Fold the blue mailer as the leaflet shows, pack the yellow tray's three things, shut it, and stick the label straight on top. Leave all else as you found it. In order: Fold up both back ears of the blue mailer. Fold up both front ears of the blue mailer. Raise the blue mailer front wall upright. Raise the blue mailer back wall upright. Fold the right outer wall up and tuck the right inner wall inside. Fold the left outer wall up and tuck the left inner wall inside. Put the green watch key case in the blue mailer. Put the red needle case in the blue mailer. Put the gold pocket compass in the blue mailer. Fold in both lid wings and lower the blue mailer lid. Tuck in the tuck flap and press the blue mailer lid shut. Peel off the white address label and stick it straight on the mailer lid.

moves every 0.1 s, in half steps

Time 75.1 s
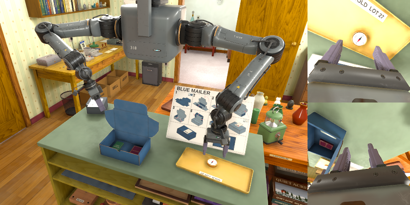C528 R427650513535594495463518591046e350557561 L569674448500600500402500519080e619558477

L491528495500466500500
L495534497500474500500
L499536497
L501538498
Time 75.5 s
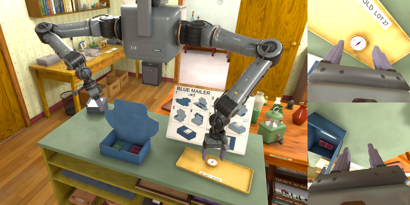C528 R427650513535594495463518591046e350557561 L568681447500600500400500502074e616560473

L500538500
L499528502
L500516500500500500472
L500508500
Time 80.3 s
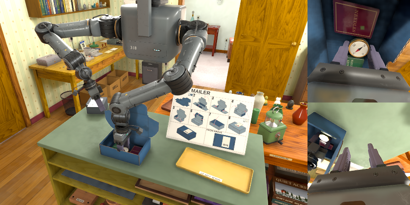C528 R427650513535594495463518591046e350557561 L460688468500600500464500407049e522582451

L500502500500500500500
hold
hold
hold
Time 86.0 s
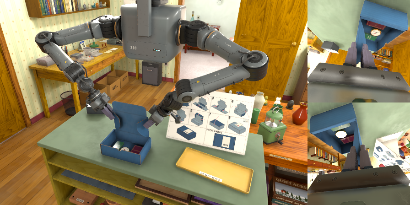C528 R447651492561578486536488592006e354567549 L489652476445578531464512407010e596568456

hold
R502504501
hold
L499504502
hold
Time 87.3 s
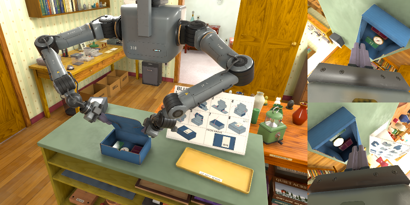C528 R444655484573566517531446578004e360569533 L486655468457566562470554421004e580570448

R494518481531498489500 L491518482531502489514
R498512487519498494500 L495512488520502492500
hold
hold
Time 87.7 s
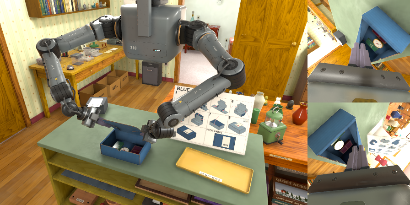C528 R443656482576560524529436571004e365572526 L485657465460560569473565429006e571572446

hold
R502504501500498500500
L502500501
L515498492
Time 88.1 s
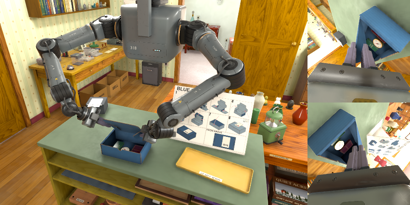C528 R443656482576560525528436571004e365572525 L485657466461560570472564429018e571572446

R500506500501500498500 L530490486498502499500
R498512495513500493500 L535462494493504496500
R495520488525500491500 L523436508488506493500
R496524486531500489500 L481436510483510489500e489452487
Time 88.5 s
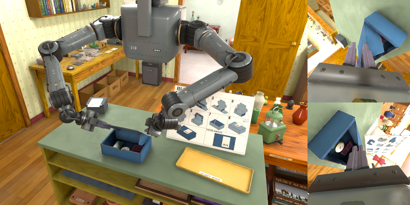C528 R442659480579552533524425562004e370574520 L491647465465566566472560425018e577566446

R495522488528500490500 L436452509479514484532
R495514493517500493500 L409466506475516482500
L403478503475514482500
L402482502474514484500
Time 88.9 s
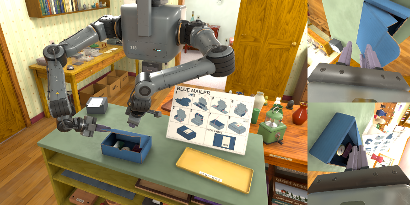C528 R442661479581545538521418553003e378576512 L471641466482581556470550418042e557558441

L402488502474514484500
L401500500474514484500e353464513
L407510501476514485500
L445510501485510490500
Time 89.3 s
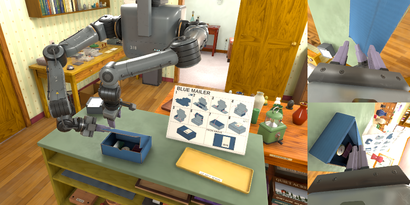C528 R442661479581545538521418553003e378576512 L451641467496591542466538414050e526551443

L484504501
L501500498
hold
R500502500
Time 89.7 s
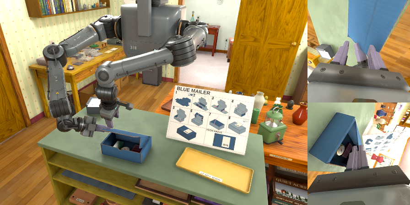C528 R442661479581545538521418553003e378576512 L450641466497591541466538414050e522551445

hold
L502502501
hold
hold
hold
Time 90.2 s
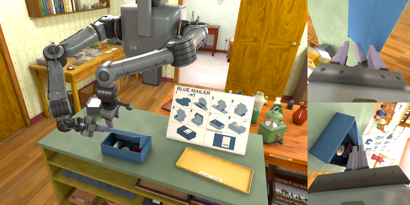C528 R442661479581545538521418553003e378576511 L450641467497591541466538414050e522551445

L504520493500496500500
L505540487500492500500
R499502497 L503548486
L499544488
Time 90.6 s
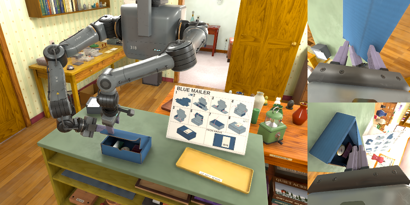C528 R442661479580545539521417552004e379576511 L451648464496591541469537413050e522555445

L501546498
L505546507
L508542515
R498498495 L508536520
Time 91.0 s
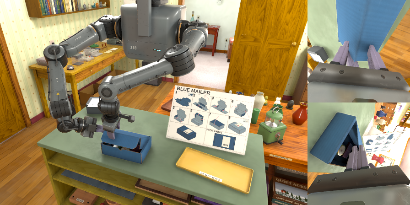C528 R442662479580545539521417552004e379576511 L451656465496592540469537412050e521560446

R498498495497502496500 L510530523
R498498495497502496500 L509524525
R498500495500502496500 L508520523
R497502492503502495500 L509518518
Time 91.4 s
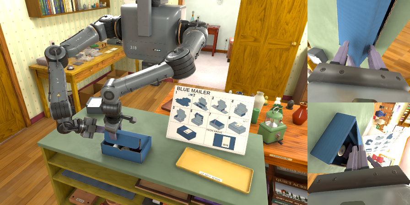C528 R442662479580543541520416550004e380577509 L452660469496592540469536412050e522563446

R497506492508502493500 L507522513
R497510489513502493500 L503526504
R497518489511504492500 L498532495
R497520489507504495500 L496530486
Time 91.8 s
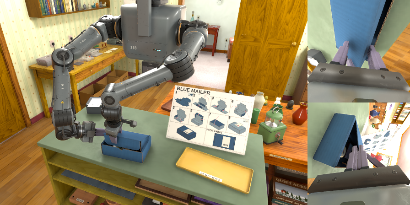C528 R441664477583535544516410540004e389579503 L452665467496592540469537412050e521566447

R497516494501502498500 L492514480
L491494475e485488503
L492490477
hold
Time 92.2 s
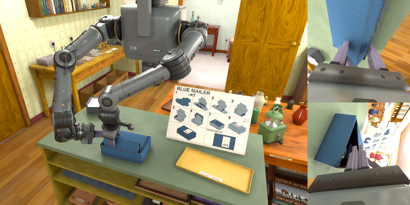C528 R441665476583534544516409539004e392581502 L451665463496591541469538413050e518565447

hold
hold
R500500500500500500500
hold
hold
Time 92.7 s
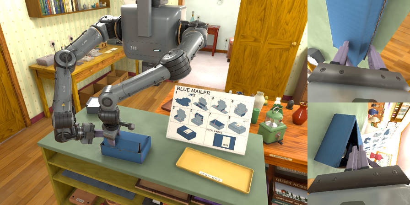C528 R441665476583534544517409538004e392580502 L451665463496591541469538413050e518565447

hold
R499502502498500499513
hold
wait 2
R502502501
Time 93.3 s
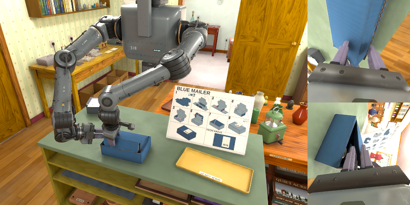C528 R441665476583534544517409539017e392581502 L451665463496591541469538413050e518565447

hold
hold
R488500501497500501500
R469500499496498500500
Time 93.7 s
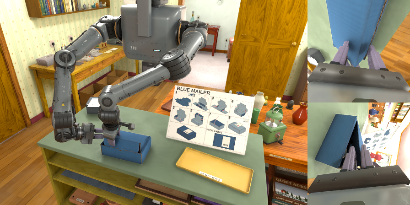C528 R440665476583535544517410540017e391580502 L451665464496591541469538413050e518565447

R451496499 L497510494500496500500
R444488500 L495522488500494500500
R440480516499498502500 L495530488
R443478535496492503500 L496530491497498501500
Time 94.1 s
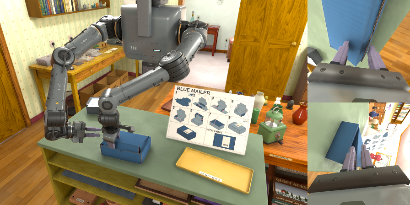C528 R428663477582535544516410541017e389576503 L450668462495591541471538412050e517567449

R454482557493490501500 L498530495
R467490571493490501519 L499526497
R473498581494488503500 L500524500
R476498580494488503500 L500520500
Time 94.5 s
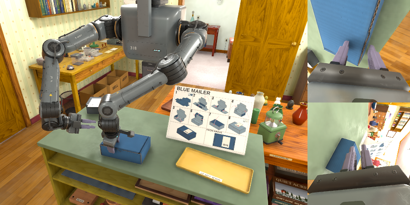C528 R420660492578539549514413547017e377569510 L450674461495591540472537412050e515571450

R476498580495488502500 L500514500
R475498582495488502500e458490546 L500504500
R475498582493488501500e458498555 L505472503
R473498581493488501500e460494554 L513428505500500500525
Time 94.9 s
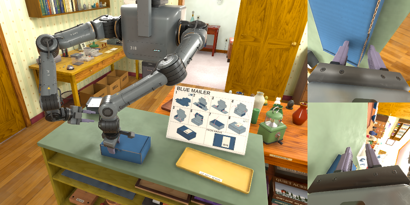C528 R415660510573543553511416553036e366566521 L450673461495591540472538412050e516570450

R477498578494488503500 L538414513491500500500
R477498578494490503500e463490557 L567428527480502499500
R477498583495490502500e467494559 L588444539475502496500e586448471
R475498582495488502500 L590448539475502496500
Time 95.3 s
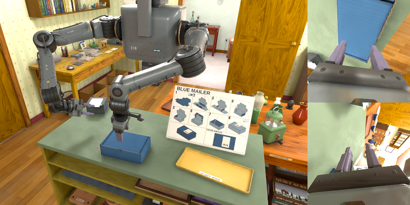C528 R410660528568547556508419558036e358564534 L463657466496596528472526408070e533558442

R474498579495488502500 L590448539475504496500
R474498579495488502500 L590448539473504495500
R473498581492488503500 L589450540473502495500
R474498579492490503500 L589450538475502496500e526444502
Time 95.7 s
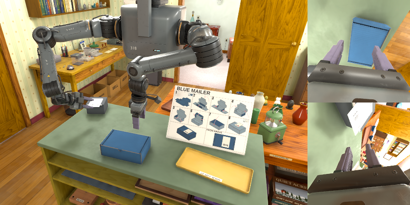C528 R404659545562551559504422563036e353560546 L483645474499600508471507405075e545549440

R484498557497492501500 L565466527481502497500e510448503
R493500521 L527486512
R499500502
hold
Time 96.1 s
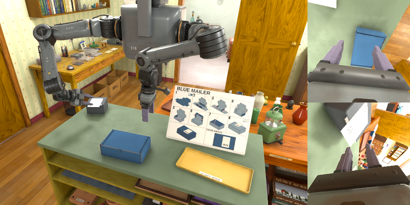C528 R402659553560552561502423564036e352559551 L491641478499600499470499405075e547542441

hold
hold
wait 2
L498500499
hold
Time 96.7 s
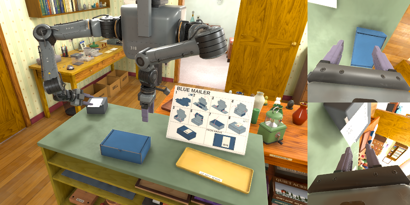C528 R402659553560552561502423564036e352559551 L491641478500600500470500405075e547542441

hold
R499528502e505522496 L498500499
R498554504500502500500e508542489 L496500498
R500552509
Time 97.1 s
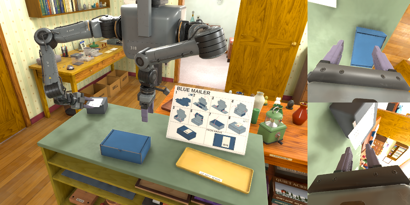C528 R402666554560552561502423564036e353564550 L491641477500600500470500405075e546542441

R501534512
R501516519e499516520
R500504525499500502464
R499496524
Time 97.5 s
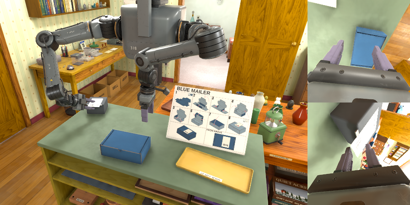C528 R402669558560553560503423564036e353568553 L491641478500600500470500405075e546542441

R500494513
R500496504
hold
hold
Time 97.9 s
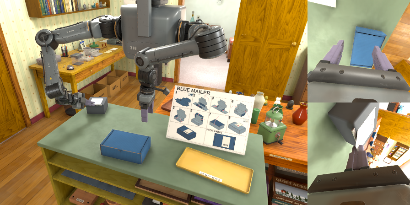C528 R402667558560552560503423564003e352566554 L490641477500600500470500405075e546542441

hold
hold
hold
hold
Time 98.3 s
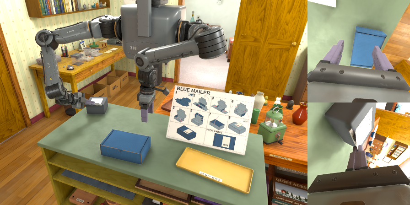C528 R402666558561550561503421562001e353567553 L490641477500600500470500405075e546542441

hold
hold
L504500502
hold
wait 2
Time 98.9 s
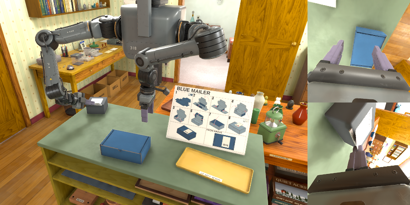C528 R402666558561550562503421562001e353567553 L491641477500600500470500405075e546542441

R500480513
R501444519
R501412523 L498498504
R506406514
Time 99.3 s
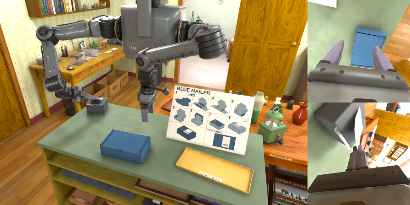C528 R402655561560552560503423564000e350560564 L491641478500600500470500405075e546542441

R525426484498500499500
R546452452499502497500
R560476430501504498500
R563492420502508501500e507502436
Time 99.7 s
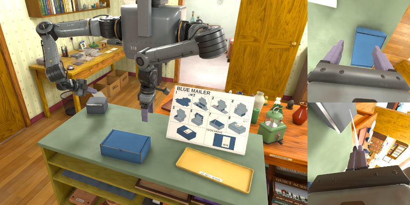C528 R410644553561553559504424564000e350557564 L491641478500600500470500405075e546542441

R562500417500510500500e508502429
R560500416498508499500e512508434
R562502417500508500500e516518436
R563502418501510498500e518518440
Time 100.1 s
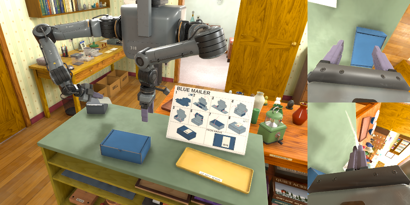C528 R424644534564553556508423564000e353559549 L491641478500600500470500405075e546542441

R562500417501510498500e521518439
R562500417498510499500e522518441
R562502417498510499500e525516443
R561500419500510500500
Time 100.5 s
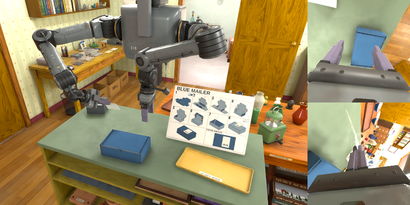C528 R438644516568552551512423563000e358563535 L491641478500600500470500405075e546542441

R561500419500508500500
R561502419499508502500
R562502417497510501500
R561502419498510499500
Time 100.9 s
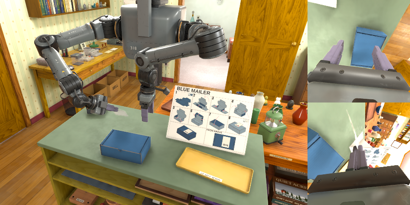C528 R451644498571553547516423562000e366568522 L491641478500600500470500405075e546542441

R559506418500508500500
R561510419500508500500
R562510417
R557510426e568504439
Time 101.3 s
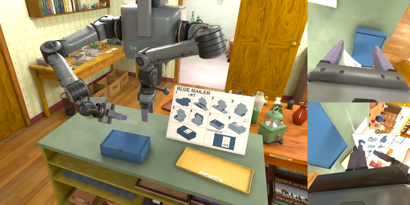C528 R464646480573552543519423561000e378572509 L491641478500600500470500405075e546542441

R536506453
R510504485
hold
hold
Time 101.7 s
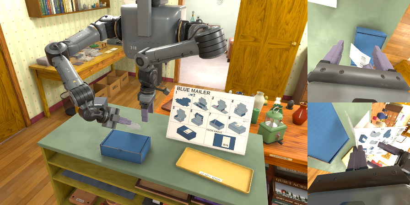C528 R469647474574553543519423561000e384572504 L491641478500600500470500405075e546542441

R497512489500502500500 L496530498500500500460
R492526476501502498500 L491562495501500498460
R490532468 L490574497503500499460
R488532462504502497500 L487570495
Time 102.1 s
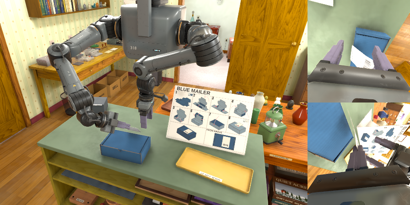C528 R467651469574552542519423561000e389573501 L489651477501600501470501405075e544550440

R490536463508502497500 L473562499
R491542466511500497500 L454550505502500501460
R493544471514500496500 L443536509503500499460e441522509
R492546476516500495500 L436526509501500498465
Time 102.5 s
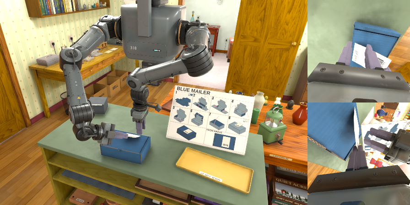C528 R465660462576546546517417554000e405577494 L481663478501600502470503405035e534558442

R493542483514500496500 L442530508
R498534490508500497500 L455536504502500501500
R500520496504500500500 L475524500
R499508497
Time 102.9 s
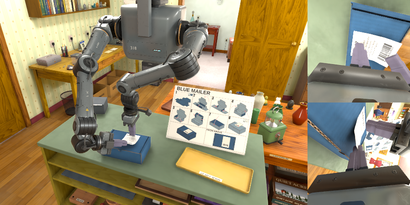C528 R464667459577540550515413548000e419584493 L471669479501600503470504405000e525563445

L501500498
hold
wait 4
L498500499
hold
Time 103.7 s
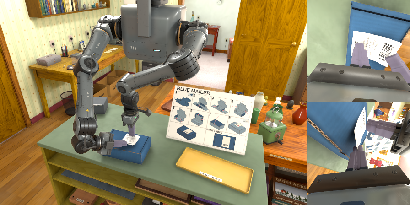C528 R464667459577540550515413548000e419584493 L471669479501600503470503405000e525563445

L498500499
hold
hold
L503514499
R500500500500500500518 L503526499
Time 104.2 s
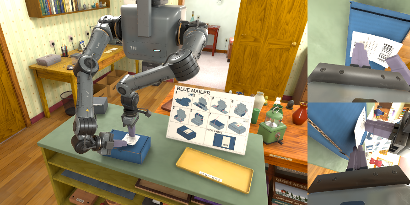C528 R464667459577540549515413548000e419584493 L471671478501600503470503405000e525564445

L502524501
L499514502
R500498500
R499494497 L500512500
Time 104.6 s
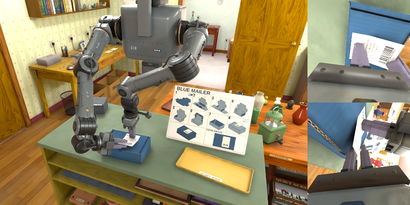C528 R464667459577540550515413548018e419584493 L471673478501600503470503405000e525566445

R497490489
R492488485499500502500
R480482478489500503500
R463476476478502507540 L500510500
